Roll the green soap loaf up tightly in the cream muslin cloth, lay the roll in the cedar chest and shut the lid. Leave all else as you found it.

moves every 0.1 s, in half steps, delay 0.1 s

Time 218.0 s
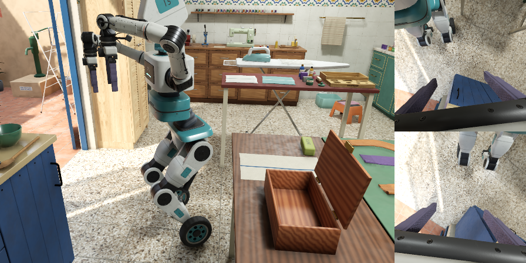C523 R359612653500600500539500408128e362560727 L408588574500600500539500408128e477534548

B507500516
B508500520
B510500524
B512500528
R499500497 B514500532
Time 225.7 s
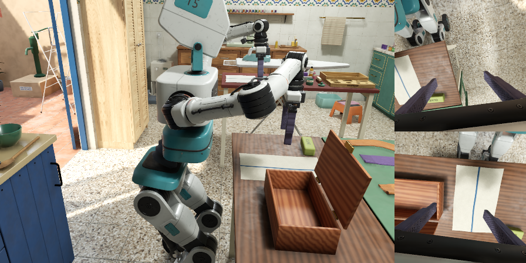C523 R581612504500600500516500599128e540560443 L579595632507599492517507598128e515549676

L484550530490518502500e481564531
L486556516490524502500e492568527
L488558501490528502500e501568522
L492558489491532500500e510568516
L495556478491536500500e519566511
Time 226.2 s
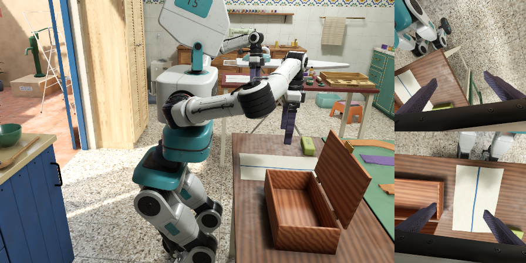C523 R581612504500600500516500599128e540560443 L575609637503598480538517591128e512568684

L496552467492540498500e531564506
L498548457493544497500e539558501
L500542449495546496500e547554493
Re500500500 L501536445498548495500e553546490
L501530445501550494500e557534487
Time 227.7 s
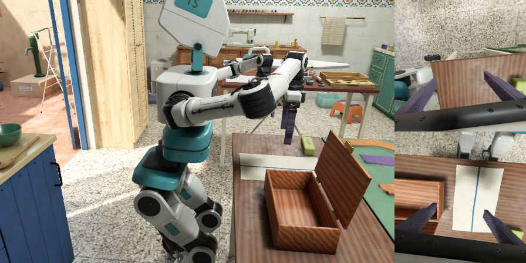C523 R581612504500600500516500599128e540560443 L576630604497600494600503494128e548588673

L502500492507518494500e513486491
L501500494504512495500e511492490
L502500496504508497500
L501500498
hold
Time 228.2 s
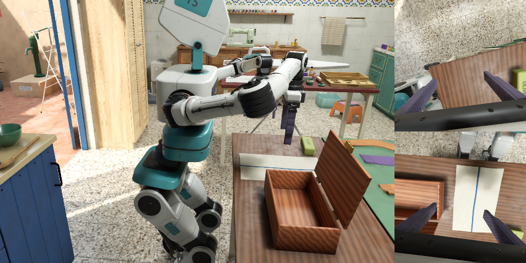C523 R581612504500600500516500599128e540560443 L576630602500600500598500480128e552585670

hold
R527514499499526502460 L523502484500500500460
R553530496499552502460 L550504464500500500460
R568540497499562502460e511508514 L573508448499500502460e554494446
R571540496497566501500e528512535 L585508441e556478438
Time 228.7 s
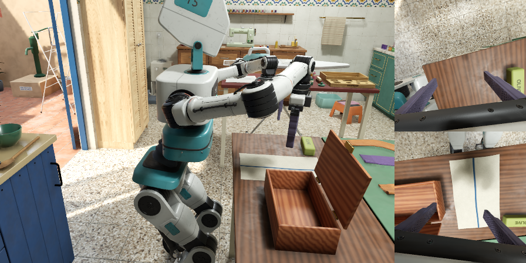C523 R589617503499600500541501591128e543561445 L583631597499600500598501480126e557585666

R572538496497570501460 L592506437501500498469e554478432
R572540496498570499460 L592508435
R573542495499568497460 L592514435
R571542494502568496460 L592518437
R570544487504570497460 L590522436
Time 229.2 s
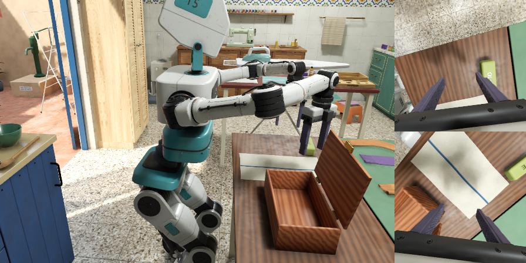C523 R609628502497600500588503547080e551565456 L608634580498600501598502480085e572582646

R568544481504568497460 L584528438
R559542477504562497476 L569538451
R548536478502552496500 L548542468
R528520487502530496500 L526528483
R509506495501510498500
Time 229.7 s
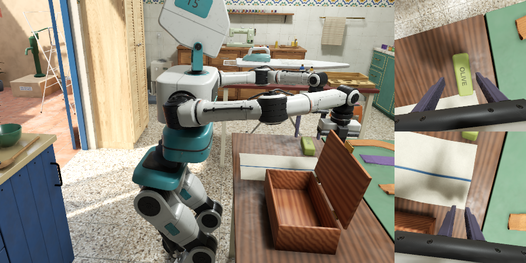C523 R624639497499600504600501492025e556573463 L626643567499600501598502480085e580585625

hold
hold
hold
hold
L503520499e500504500
L505540498e500512500
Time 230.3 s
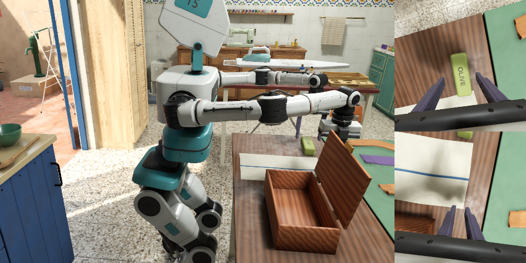C523 R625639497500600504600500490025e556573463 L627643567500600500598500480085e580586624

L504546500500498500500
L502538501
L500520500
hold
L500500500
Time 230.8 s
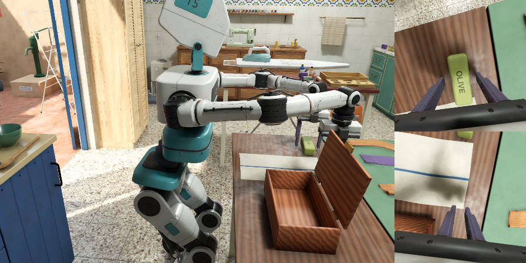C523 R625639497500600504600500490025e556573463 L628652567500600500598501481085e580589624

hold
L500500500500500500460
L500500500500500500460
L500500500500500500460
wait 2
L500500500500500500460
L500500500500500500460
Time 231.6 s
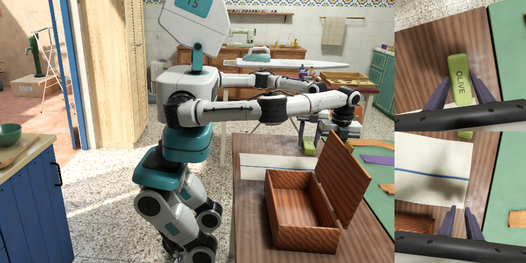C523 R625639497500600504600500490025e556573463 L628653567500600500598500481048e580589624

L500500500500500500490
L500500500500500500490
L500500500500500500490
L499494497
L494468490
L486440478
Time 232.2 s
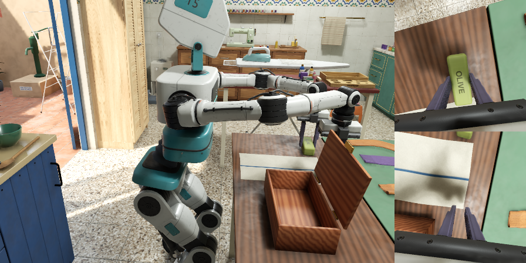C523 R625639497500600504600500490025e556573463 L627652566500600500598501482048e580589624

L466430451500496500500
L445442423500494500500
R500500500 L435464408500496500500e505476447
L431482403500496500500
L429498402499494502500
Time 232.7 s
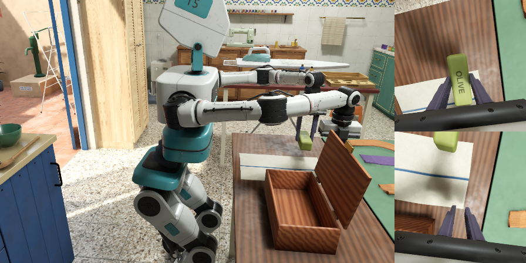C523 R625639497500600504600500490025e556573463 L615638548500600501599500485048e581583616

L429510402499494502500
L436534410500494500500
L445552423498496499500
L464560450497498501500e496526467
L484552477
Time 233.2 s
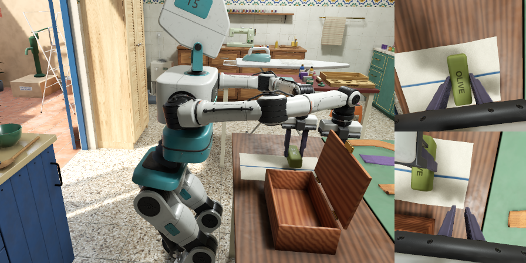C523 R625639497500600504600500490025e556573464 L598646524500600500599500490048e581586598

L494530493
hold
hold
L502498501
hold
Re496482503
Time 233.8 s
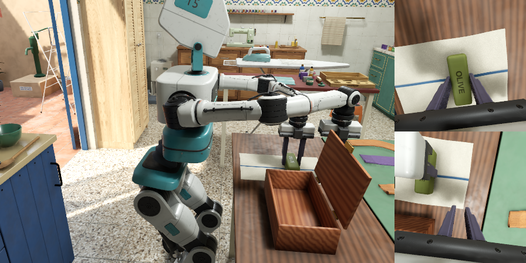C523 R625639497500600504600500490025e556573463 L596652522499600500599501490048e580589596

Re496466509
Re496462514
Re496468514
Re495468515
Re496470518
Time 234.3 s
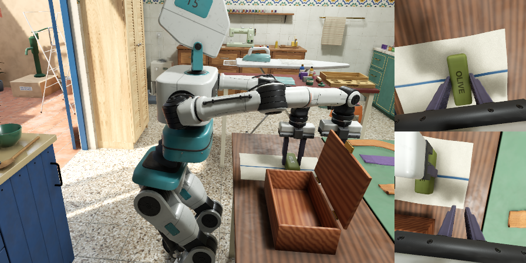C523 R625639497500600504600500490025e555566466 L597652522499600500599501490048e580589596

Re495470520
Re496472522
hold
hold
R500500500
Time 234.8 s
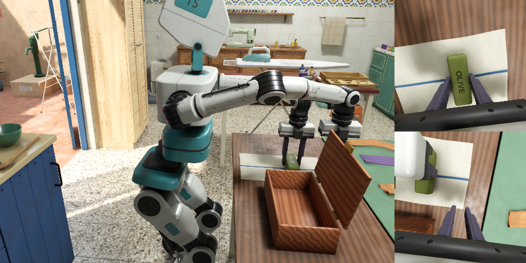C523 R625639497500600504600500490025e554559471 L597652522499600500599501490048e580589596

hold
hold
L500500500500498500516
hold
hold
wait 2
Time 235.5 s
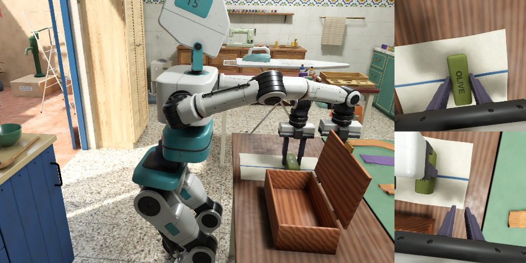C523 R625639497500600504600500490025e555559471 L597652522499600500600501491052e580589596

hold
L500496500
L500472500
L504448502498500499500
L526446515493500501500
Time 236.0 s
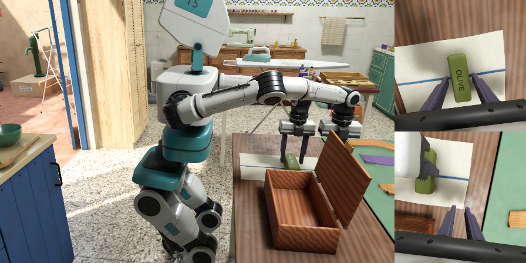C523 R625639497500600504600500490025e555559471 L597648522500600499600500491064e580588596

R500502500 L552456531488500501500
R503512508 L573480543486500502500
R505522513e508522502 L586502547486500502500
R505532518e510530498 L591522545488500501500
R505538518e511532501 L589532537489500499500
